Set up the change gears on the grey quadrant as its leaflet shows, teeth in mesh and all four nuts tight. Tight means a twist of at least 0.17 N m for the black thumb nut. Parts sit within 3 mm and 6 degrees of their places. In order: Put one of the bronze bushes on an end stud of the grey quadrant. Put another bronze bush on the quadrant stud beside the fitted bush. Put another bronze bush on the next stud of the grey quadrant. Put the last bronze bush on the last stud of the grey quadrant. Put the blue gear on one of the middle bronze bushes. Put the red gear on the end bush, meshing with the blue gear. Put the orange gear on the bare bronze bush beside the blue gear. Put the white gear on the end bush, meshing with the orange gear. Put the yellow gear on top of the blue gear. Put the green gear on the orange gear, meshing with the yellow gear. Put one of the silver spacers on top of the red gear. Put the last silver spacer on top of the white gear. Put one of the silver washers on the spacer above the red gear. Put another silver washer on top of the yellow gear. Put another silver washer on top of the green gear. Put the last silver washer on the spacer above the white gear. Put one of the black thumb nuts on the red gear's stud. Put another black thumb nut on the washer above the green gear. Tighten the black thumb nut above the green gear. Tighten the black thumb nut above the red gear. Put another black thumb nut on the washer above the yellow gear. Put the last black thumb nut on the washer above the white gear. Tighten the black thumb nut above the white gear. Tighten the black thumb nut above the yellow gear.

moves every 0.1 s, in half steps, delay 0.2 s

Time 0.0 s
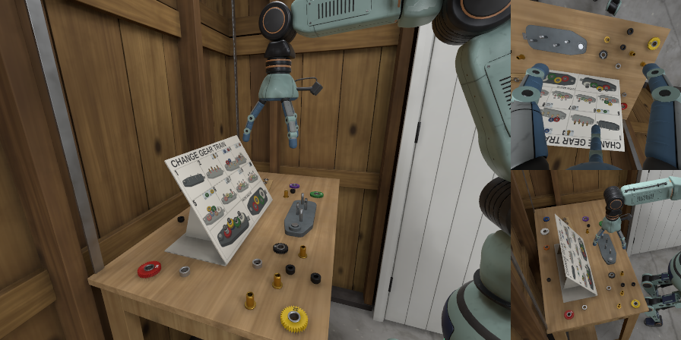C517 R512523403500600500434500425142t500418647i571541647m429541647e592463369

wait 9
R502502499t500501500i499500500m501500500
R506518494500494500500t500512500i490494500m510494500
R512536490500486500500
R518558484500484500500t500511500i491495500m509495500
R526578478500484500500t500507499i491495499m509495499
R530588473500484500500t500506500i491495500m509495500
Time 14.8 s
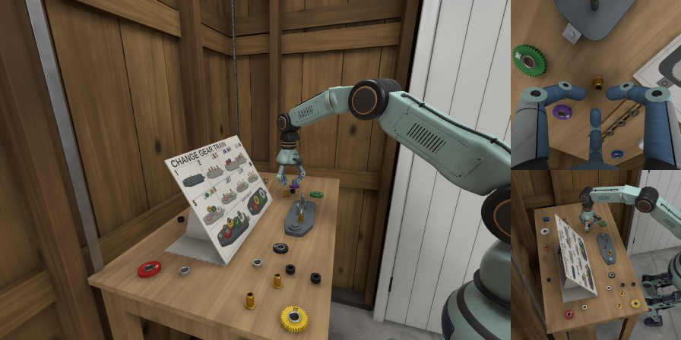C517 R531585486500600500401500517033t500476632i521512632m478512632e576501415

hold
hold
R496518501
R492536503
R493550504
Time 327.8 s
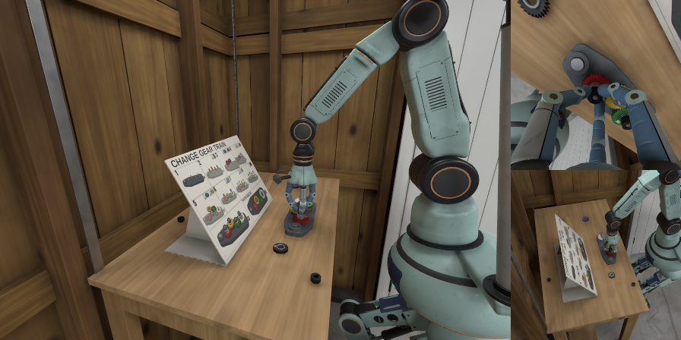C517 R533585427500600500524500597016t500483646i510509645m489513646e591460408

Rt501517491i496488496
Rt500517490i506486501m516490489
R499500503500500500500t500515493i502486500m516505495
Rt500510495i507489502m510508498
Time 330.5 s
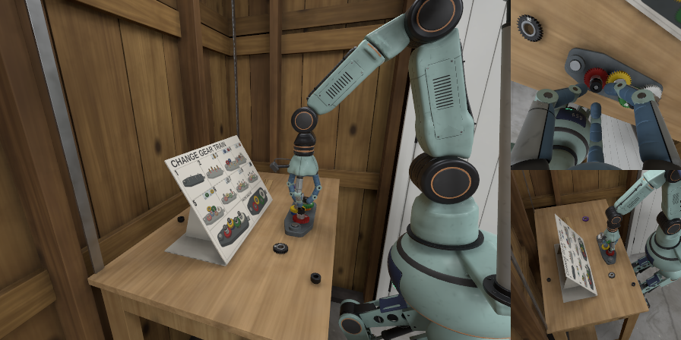C517 R533578427500600500541500591031t500477647i520512646m480512646e597459407

Rt500497501i502501501m498501501
Rt500483505i515508505m486508505
Rt500462505i533519505m468519505
Rt500452501i541524501m456525501
Rt500460496i538522496m461522496
Rt500476494i524514494
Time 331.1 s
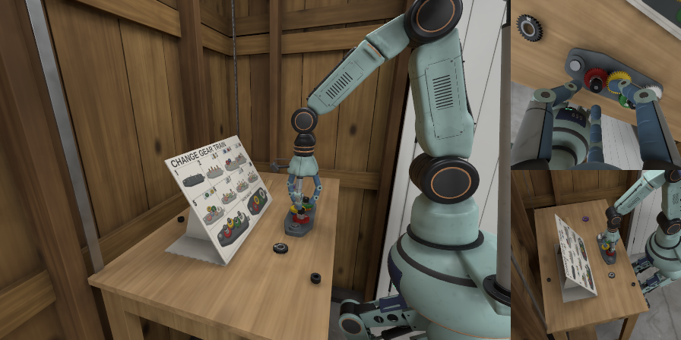C517 R533578427500600500541500591077t500452652i540523652m461523652e597459407

Rt500487496
hold
hold
R501500497t500502500i499500500m501500499
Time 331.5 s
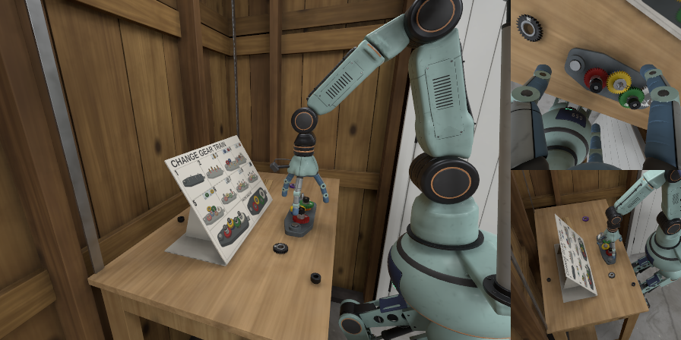C517 R533578427500600500541500591142t500418647i570540647m430540647e597459407

R500502481500502500500t500514500i489494500m510494499
R498502461
R498504435500504500500t500511500i490494500m509495500
R498506413t500507500i491495500m510495500
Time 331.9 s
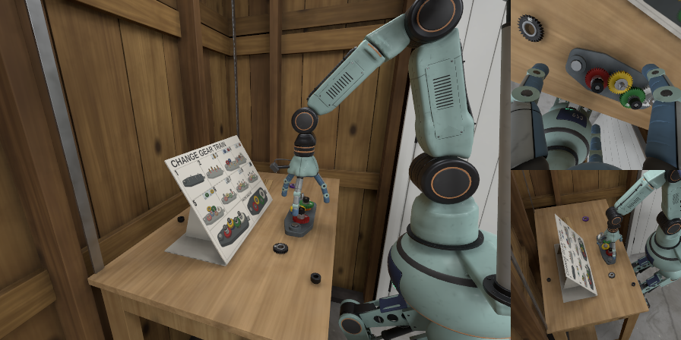C517 R533578424500600500541500591134t500425647i565537647m435537647e597458406

R498506401498504501500t500506500i490494500m511494500
R496506398t500505500i490494500m510494500
R496506395497504499500t500506500i491494500m510494500
R496508395t500507500i490494500m510494500
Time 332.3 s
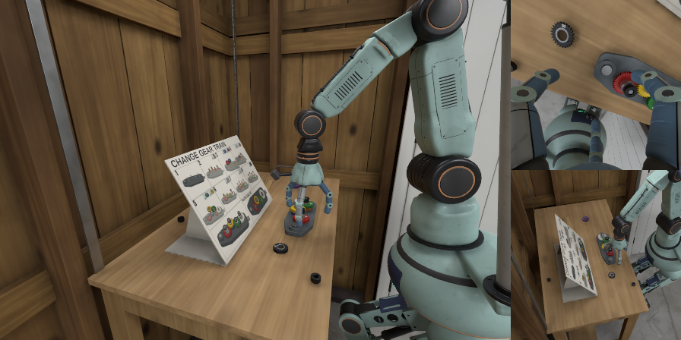C517 R532579405500600501544499590109t500435647i553531647m447531647e597458406

R498508394497504499500t500508500i490494500m510494500
R498510394t500508500i490494497m510494497
R497514400498504501500t500509499i490494492m510494492
R496520410t500509499i490494488m510494489
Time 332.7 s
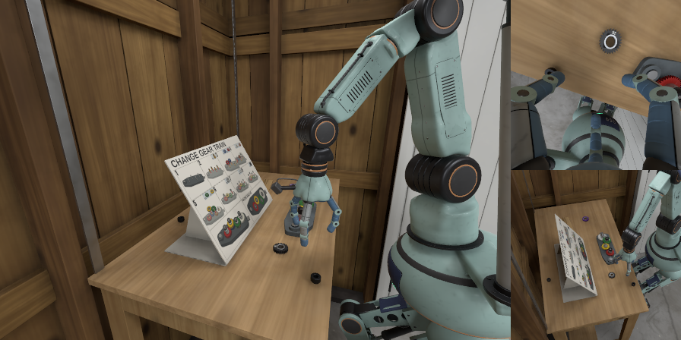C517 R532581382500600501546499589086t500443647i542524647m458524647e592460403

R497526433497504499500t500508500i489494489m511494489
R500528460t500512494i490495493m510494493
R500518481t500512491i491495497m510495496
Rt500512488i496498499
